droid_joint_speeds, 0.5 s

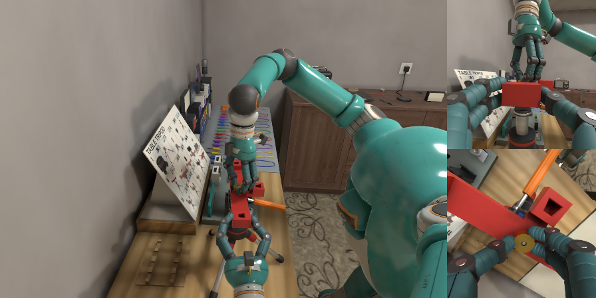R joints 140 45 -93 94 -60 82 123, 458 -2 291, 2 2 -100, -66 75 0, 15, tips 0 -16 145, 12 16 145, -12 17 146. L joints 98 83 -111 112 51 66 114, 446 126 279, 13 -94 33, -99 -14 -2, 35, tips 0 27 145, 12 -26 146, -12 -25 146. Torso joints 417. Base. Camera 453 655 747, 6 -88 -47, -100 -8 1

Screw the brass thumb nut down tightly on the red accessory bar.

[0.03, 0.00, -0.03, 0.01, 0.01, -0.02, 0.22, 1.00, 0.000, 0.000, 0.000, 0.000, 0.000, 0.000, 0.000, 0.000, 0.000, 0.00, 0.00, 0.00, 0.00, 0.00, 0.00, 0.00, 0.84, 0.000, 0.000, 0.000, 0.000, 0.000, 0.000, 0.000, 0.000, 0.000, 0.000, 0.000, 0.000, 0.000]
